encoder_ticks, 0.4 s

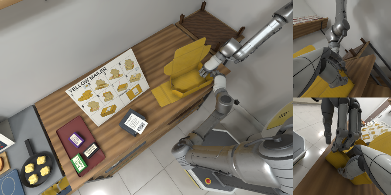R joints 67 54 -116 108 36 -9 17, 513 -150 26, 10 -4 -99, 7 100 -4, 4, tips 18 47 133, 24 67 134, 7 66 134, -11 65 131. L joints 21 22 -81 102 -50 -44 80, 434 -128 76, 47 -36 -81, -59 56 -59, 33, tips 15 -27 134, 25 -75 135, 7 -76 135, -11 -75 131. Torso joints 837. Base. Camera 258 496 916, 37 -22 -90, -59 -80 -5
2815,2661,727,3280,2459,1941,2238,4,18,47,133,24,67,134,7,66,134,-11,65,131,2286,2299,1124,3211,1479,1545,2955,33,15,-27,134,25,-75,135,7,-76,135,-11,-75,131,837,0,0,2048

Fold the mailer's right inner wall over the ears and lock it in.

2815,2662,728,3280,2459,1941,2238,0,18,48,133,24,66,134,6,66,134,-11,65,132,2281,2297,1128,3193,1467,1558,2967,32,15,-26,134,25,-75,135,6,-75,135,-11,-75,131,837,0,0,2048
